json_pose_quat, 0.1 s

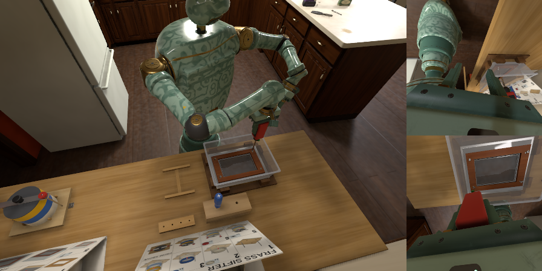R 435 26 210, -1 0 -100, -32 -95 0, 42. L 341 249 136, -2 -55 -83, 87 -42 26, 57. Base. Camera 721 -485 854, -50 36 -78, 61 79 -2
{"right": {"position": [0.435, 0.026, 0.210], "rotation": [0.001, 0.987, -0.160, -0.004], "gripper": 0.042}, "left": {"position": [0.341, 0.249, 0.136], "rotation": [0.245, 0.829, 0.479, -0.154], "gripper": 0.057}, "base": [0.000, 0.000, 0.000]}

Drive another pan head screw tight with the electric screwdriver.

{"right": {"position": [0.435, 0.026, 0.205], "gripper": 0.032}}
